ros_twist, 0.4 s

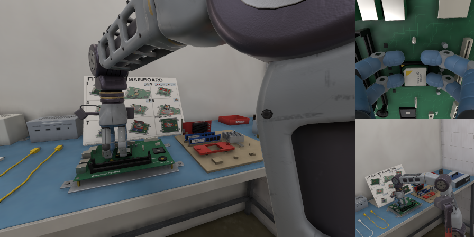R 720 204 25, 0 0 -100, 100 0 0, 19, tips 18 -20 129, 18 15 129, -18 23 131, -18 -23 131. Base. Head -19 12. Camera 305 160 214, 92 -32 -22, -32 -95 0

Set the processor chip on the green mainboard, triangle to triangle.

twist: {linear: {x: 0.000, y: 0.000, z: 0.003}, angular: {x: 0.00, y: 0.00, z: 0.00}}
gripper: {position: 0.035}
thumb: {thumb_x: 0.000, thumb_y: -0.009, thumb_z: 0.002}
index: {index_x: 0.000, index_y: 0.015, index_z: 0.001}
middle: {middle_x: 0.000, middle_y: 0.013, middle_z: 0.003}
ring: {ring_x: 0.000, ring_y: -0.015, ring_z: 0.002}
cmd_vel: {linear: {x: 0.000, y: 0.000}, angular: {z: 0.000}}
head: {pan: 0.00, tilt: 0.00}
